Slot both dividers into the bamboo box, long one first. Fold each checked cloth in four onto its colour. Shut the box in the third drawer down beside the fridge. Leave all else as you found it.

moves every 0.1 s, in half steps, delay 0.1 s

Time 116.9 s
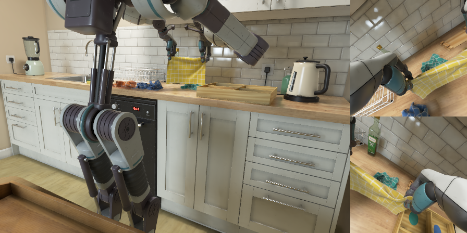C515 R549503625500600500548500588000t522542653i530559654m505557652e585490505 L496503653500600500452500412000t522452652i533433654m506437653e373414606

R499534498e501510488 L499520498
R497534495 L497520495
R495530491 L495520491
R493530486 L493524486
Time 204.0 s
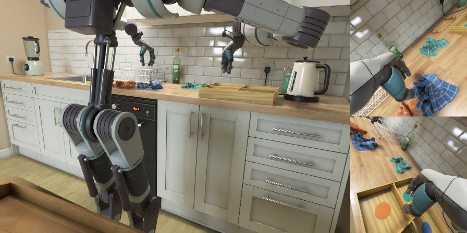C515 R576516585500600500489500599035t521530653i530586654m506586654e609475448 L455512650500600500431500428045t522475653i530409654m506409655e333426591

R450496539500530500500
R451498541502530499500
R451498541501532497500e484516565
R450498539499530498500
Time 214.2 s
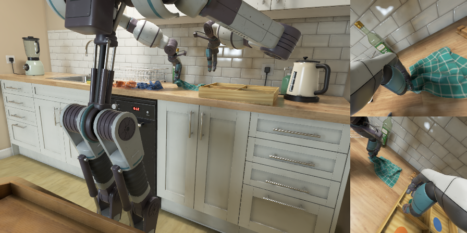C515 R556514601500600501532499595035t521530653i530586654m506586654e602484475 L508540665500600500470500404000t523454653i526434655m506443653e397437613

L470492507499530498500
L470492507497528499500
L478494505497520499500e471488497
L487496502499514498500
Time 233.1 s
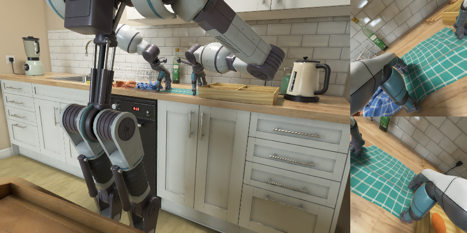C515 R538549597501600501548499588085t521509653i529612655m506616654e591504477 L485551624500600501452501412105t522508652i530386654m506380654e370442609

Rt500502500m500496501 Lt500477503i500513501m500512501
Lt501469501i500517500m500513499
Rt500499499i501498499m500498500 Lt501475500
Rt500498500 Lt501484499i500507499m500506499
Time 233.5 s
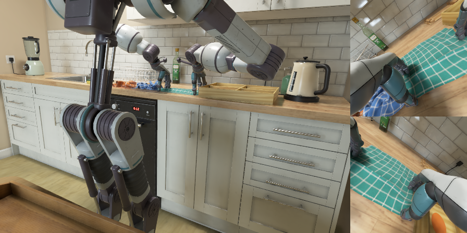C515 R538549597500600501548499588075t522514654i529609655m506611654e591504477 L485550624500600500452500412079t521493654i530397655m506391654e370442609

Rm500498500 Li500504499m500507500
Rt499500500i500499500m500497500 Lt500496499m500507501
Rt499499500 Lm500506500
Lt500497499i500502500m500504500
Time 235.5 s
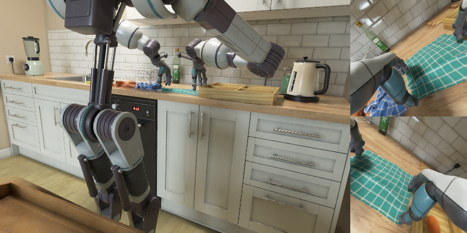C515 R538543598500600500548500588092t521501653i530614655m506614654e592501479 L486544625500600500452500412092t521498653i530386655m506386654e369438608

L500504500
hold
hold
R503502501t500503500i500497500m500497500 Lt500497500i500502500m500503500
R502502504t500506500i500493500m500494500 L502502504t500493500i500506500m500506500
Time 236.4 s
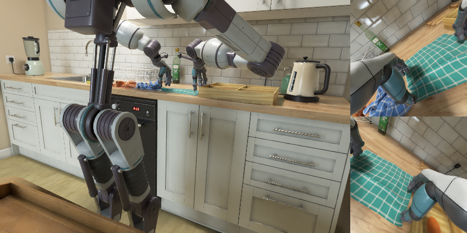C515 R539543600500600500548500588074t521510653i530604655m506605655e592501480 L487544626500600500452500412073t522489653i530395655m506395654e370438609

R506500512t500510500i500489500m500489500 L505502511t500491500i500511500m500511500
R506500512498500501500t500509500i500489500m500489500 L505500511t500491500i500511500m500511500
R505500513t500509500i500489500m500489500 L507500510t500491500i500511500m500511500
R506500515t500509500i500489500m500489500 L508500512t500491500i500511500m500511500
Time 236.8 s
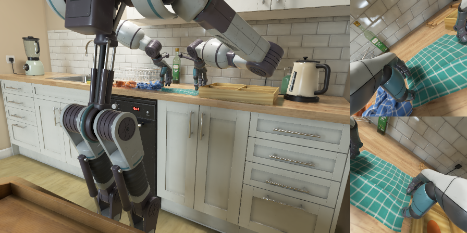C515 R541543602500600500548500588048t521522653i530590655m506591655e591501482 L488544628500600500452499412047t522477653i530409655m506409655e371438609

R507502514t500510500i500489500m500489500 L508500512498500501500t500490500i500511500m500511500
R506500512t500511500i500495500m500495500 L507500510t500490500i500506500m500505500
R506500512t500500499m500499500 L507500510t499500500i500502500m500501500
R506500512t501506498i500494498m500496499 L507500510t500494498i500506498m500504499
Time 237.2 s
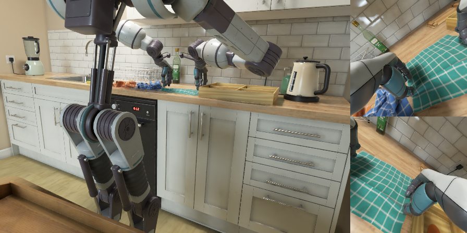C515 R542543606500600499548501588023t521534653i530578655m506578655e591500484 L490544631499600499452498412023t522465653i530422655m506422655e373437610

R506502512t500501500i500498500m500498500 L505500511t500499500i500502500m500502500e510494502
R506502512t500503501 L505500511i501500500m500501500
R506500512t499502501 L508500512t500493498i500504499m500502499
R506500512t500504499i500497499m500498499 L507502510t500499500i500499500m500500501
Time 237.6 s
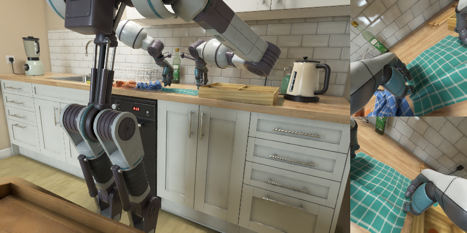C515 R543543608500600499548501588019t522537653i530575654m506576655e590500485 L491544633499600499452499412018t522463653i530424654m506424654e375437610

R505500513t500502500i500501500m500500499 L505500511498500501500t500498500i499500500m500501500
R505500513i500501500m500501500 L505500511t500494499i500503499m500502499
R505500513m500501501 L507500510t500501501i500499501m500499500
R506502512498500501500e501492511 L507500510t500502501i500498501
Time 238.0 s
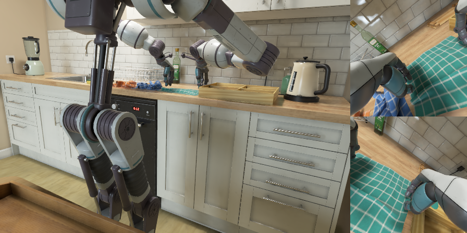C515 R544543611500600499548501588016t522540653i530576654m506576654e589500487 L493544635499600498452497412013t522458652i530426654m506425654e376437610

R505500509 L506500508i500497501m500498501
R503500505
L501500502
hold
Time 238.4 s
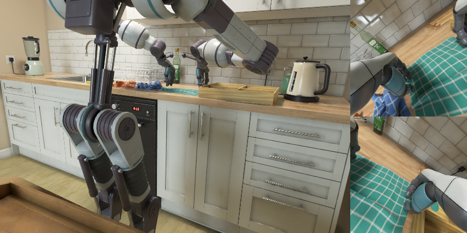C515 R545543613499600498548502588016t521540653i530576654m506576655e589499489 L494544637499600498452497413016t522460653i530424655m506424655e378437611

hold
hold
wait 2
R501498502
L500498500
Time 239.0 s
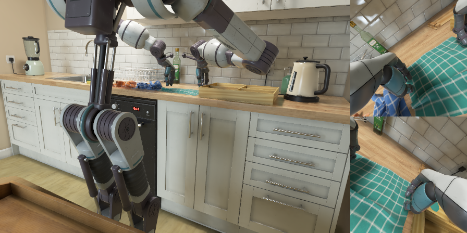C515 R545543613499600498548502588016t521540653i530576654m506576655e589499489 L494544637499600498452498413016t522460653i530424655m506424655e378437611

hold
hold
hold
R499502498t500497500i500503500m500503500 L500506500
R498502496502500499500t500493500i500507500m500507500 L500510500
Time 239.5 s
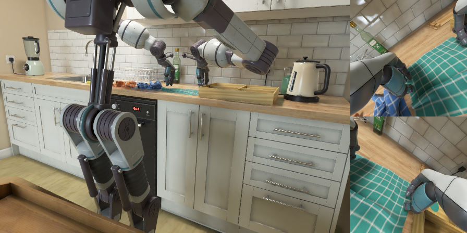C515 R545543613499600499548502588017t521539653i530577654m506577655e589499489 L494544637499600498452498412016t522460653i530424655m506424655e378437611

R497504495t500490500i500510500m500510500 L499516498
R495504491502500499500t500489500i500511500m500511500 L499520498e507506501
R495506491502500499500t500489500i500511500m500511500 L499524498
R495506491502500499500t500489500i500511500m500511500 L499522498
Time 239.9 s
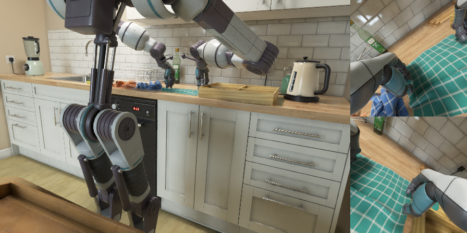C515 R545544612500600500548500588039t521528653i530588654m506588655e589499488 L494548637499600498452497412016t522460653i530424655m506424655e378438611

R496506493502500499500t500491500i500508500m500508500 L499520498
R495502496i500505500 L500512500
hold
hold
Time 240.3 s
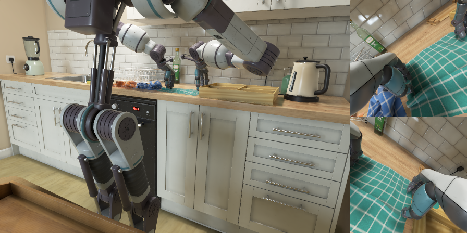C515 R544544611500600501548499588059t521518653i530598654m506598655e589500486 L494551636499600498452498412016t522460653i530425654m506424654e379440611

R501502502 Li500499500
hold
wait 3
R501498502 Li500499501
hold
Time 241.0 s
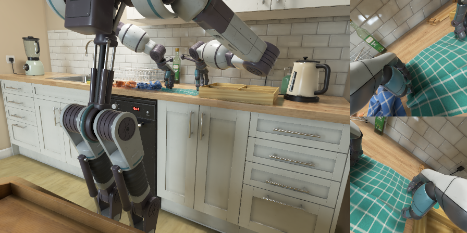C515 R544545611500600501548499588060t521518653i530598654m506598655e589500486 L494551636499600498452498412016t521460653i530424654m506424654e379440611

Li501498501
hold
L499508498t500500499m500499500
R501502502 Lt499503499i500494500m500496500
R500504500 L498508496t499508500i500490500m500492500
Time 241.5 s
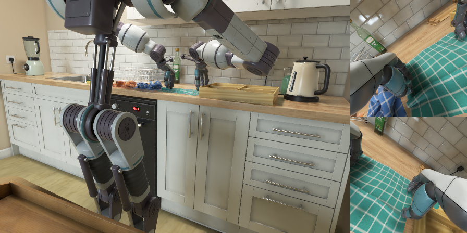C515 R544544611500600501548499588060t521518653i530598654m506598655e589500486 L494551636499600498452498412016t522460653i530425655m506424654e379440611

R500506500 L497506495t500510500i500485500m500487500
R500506500 L496506493t500513500i500481500m500484500
R500508500 L495506496t501515500i500479500m500482500
R500508500 L495506496t500513500i500479499m500482499
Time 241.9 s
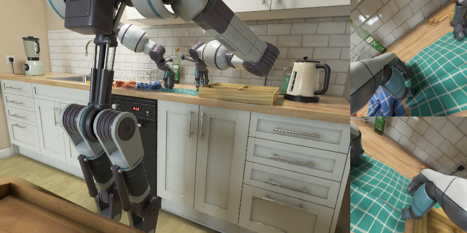C515 R544545611500600501548499588060t521518653i530598654m506598655e589501486 L493551635499600498452498412037t521470653i530413654m506412654e378441611

R500508500 L495506496i500482499m500484499
R500508500 L497506495i500487499m500489500
R500508500 L497504495t500503501i500494500m500494501
R500506500 L495504496t500498501i500497501m500494501
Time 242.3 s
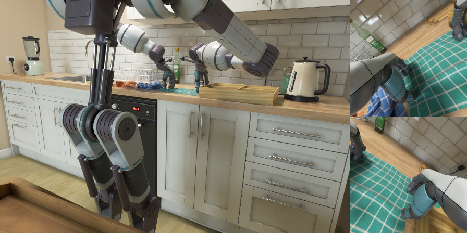C515 R544547610500600501548499588060t521518653i530598654m506598655e589501486 L493551634499600498452498412067t521480652i530392653m506394652e377441611

R500506500 L495506496t501490500i500509502m500502502
R499508498 L497506495t501481497i500518501m500507501
R499508498 L497506495t502473494i500523499m500512500
R500508500 L495508494t501480495m500510499
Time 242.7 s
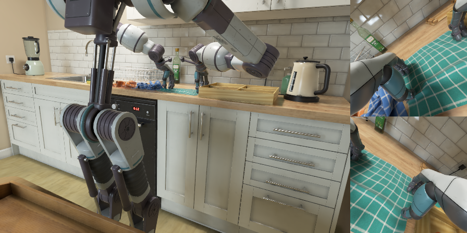C515 R544549610500600501548499588060t521518653i530598654m506598655e589502485 L492551633499600499452498412048t522467652i530401654m506396654e377441610

R500506500 L495506494t499519503i500498501m500504501
R497508499m500501500 L496506493t498528505i500490502
L496506493i500488502m500499502e505494502
Li500490500m500499501e505496502
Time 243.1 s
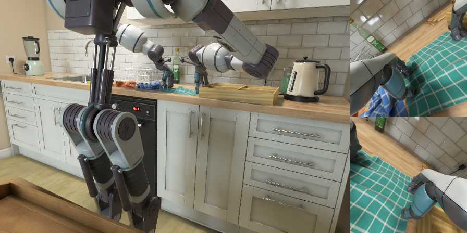C515 R543549610501600501548499588059t521518653i530598654m506598654e589502485 L491551632499600499452499412048t522473653i530407654m506403654e376441610

Li500492500
Rt501498500 Li500495500
R500508500
Li500498500m500498501
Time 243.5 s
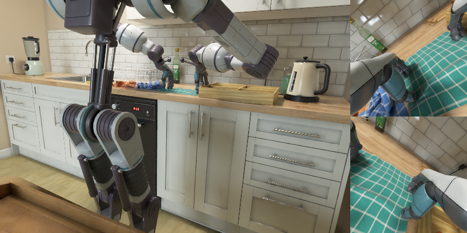C515 R543549610501600501548499588059t521519653i530598654m506598654e589503485 L491551631499600499452499412061t521482653i530399655m506403654e376441610

Rt501498500 Li500499500
L500506500
L499502498498500501500i500500499
Rt502497500 L499500498500500500500i500501500
R500508500 L499498498i500502500
Rt502498501m501501501 L499498498500500500500i500503500
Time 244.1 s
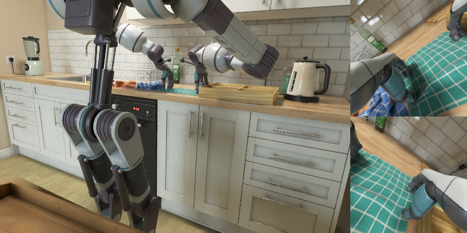C515 R543549610501600501548499588060t521518653i530598654m506598654e589503485 L491550631500600499452499412062t521483653i530399654m506401655e375441610

L498502496502500499500
L498506496m500500499
L497508499m500501499
L498508501
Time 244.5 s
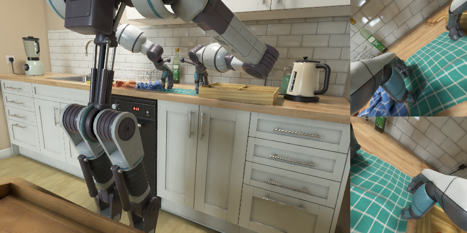C515 R544549610501600501548499588060t522517654i530598654m506598655e589503485 L491550630500600500452500412061t521483653i530402654m506401655e375441610

Rm500502500 L500512500
hold
Rm499502500 L498512501t501500500
hold
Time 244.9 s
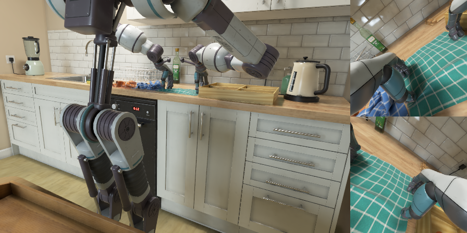C515 R543549610500600501548499588060t522518654i530598654m506599654e589503485 L491551630500600500452500412060t521482653i530402654m506402654e375441610

Rt500498499
hold
Rt500499500i500499500 Lt501499500
Rt500504500i500496500m500496500 Lt501496500i500504500m500504500
Rt500505500i500495500 Lt501495500i500505500m500505500
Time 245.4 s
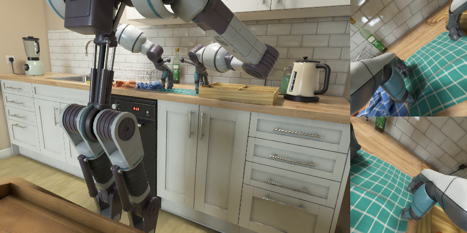C515 R543549610501600501548499588061t522517653i530598654m506599654e589503485 L491551630500600500452500412060t521482653i530402654m506402654e375441610

Ri500495500m500495500
Rt500505500i500495500m500496500 Li500505500m500504500
Ri500495500m500496500 Lt500495500m500504500
Rt500504500i500495500m500496500 Li500504500m500504500
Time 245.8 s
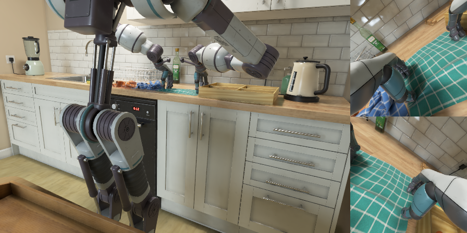C515 R543549610500600501548499588053t521520653i530593654m506594654e589503485 L490551630500600500452500412055t521481653i530406654m506407654e375441610

Rt500505500i500496500m500496500 Li500504500m500504500
Ri500495500m500496500 Lt501494500i500504500m500504500
Rt500505500m500496500 Li500504500m500504500
Rt500505500i500495500m500496500 Lt501494500i500504500m500504500
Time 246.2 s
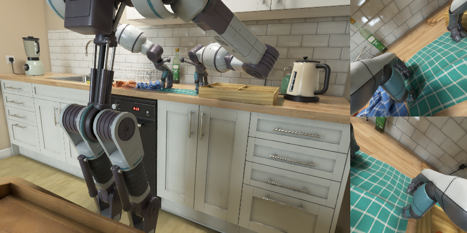C515 R543549610500600501548499588047t521521653i530588654m506589654e589503485 L491551630500600500452500412049t521480653i530410654m506412654e375441610

Rt500506500i500495500m500496501 Lt501493500m500504501
Rt500506500i500495500m500496501 Li500504500m500504500
Rt500506500i500495500m500496500 Lt501493499i500504500m500505500
Rt500507500i500495500m500495500 Lt501493499i500504500m500505500
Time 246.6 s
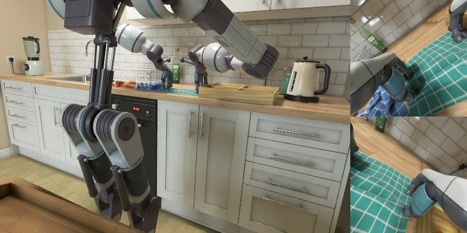C515 R543549610500600501548499588038t521524654i530582655m506584655e589503485 L490551630500600499452499412042t521478654i530414654m506417655e375441610

Rt500507500i500495500m500495500 Lt500493499i500504500m500505500
Rt500508499i500495500m500495500 Lt500495500m500505500
Rt500509499i500495500m500495500 Lt500496500i500503500m500505500
Ri500495500m500495500 Lt500495500i500504500m500505500
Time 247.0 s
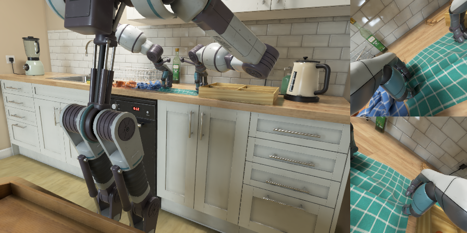C515 R543549610500600501548500588029t521528654i530576655m506578654e589503485 L491551630500600500452500412031t521472653i530419654m506423654e375442610

Rt500506500i500495500m500495500 Lt500495500m500505500
Rt500505500i500495500m500495500 Lt500494500i500503500m500505500
Rt500505500i500495500m500495500 Lt500494500i500503500m500505500
Rt500506500i500494500m500495500 Lt500493500i500503501m500505500
